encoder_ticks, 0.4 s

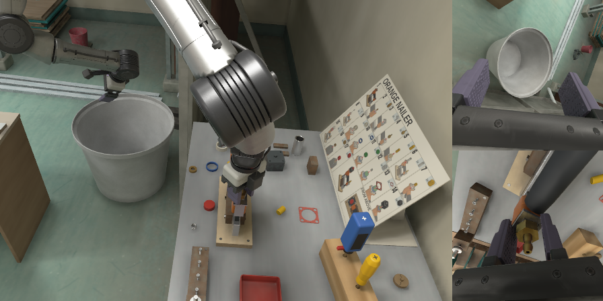R joints -10 69 -49 103 42 -45 131, 204 -448 187, 0 0 -100, 100 4 0, 35. L joints -23 -4 -14 91 -44 -97 2, 161 236 138, -25 65 -72, 38 75 54, 94. Torso joints 685. Base. Camera -253 -875 891, 50 54 -67, 78 -62 8
1933,2838,1488,3225,2521,1539,3534,35,1783,2004,1894,3082,1547,948,2066,94,685,0,0,2048

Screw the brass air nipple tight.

2004,2857,1393,3226,2517,1563,3099,35,1783,2004,1894,3082,1547,948,2066,94,685,0,0,2048
